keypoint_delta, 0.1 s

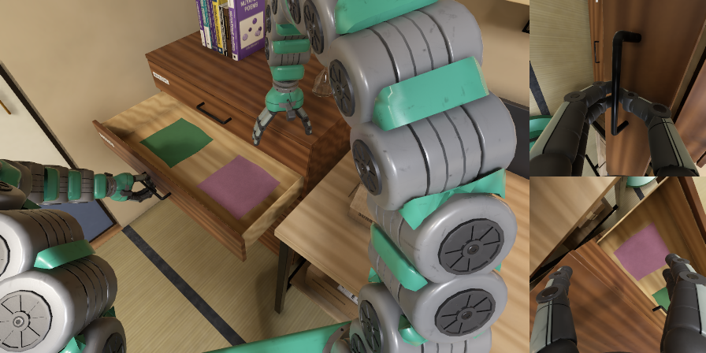R 48 529 600, 0 100 0, -98 0 -21, 126, tips 0 -75 146, 12 74 147, -12 74 147. L -385 778 610, 47 71 53, 46 -71 53, 0, tips 0 3 144, 12 -5 145, -12 -5 145. Camera 1488, 0 76 65, 100 0 0

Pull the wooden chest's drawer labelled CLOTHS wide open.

R500500500 L494496495499500500499500500t500478486i500516491m500517491
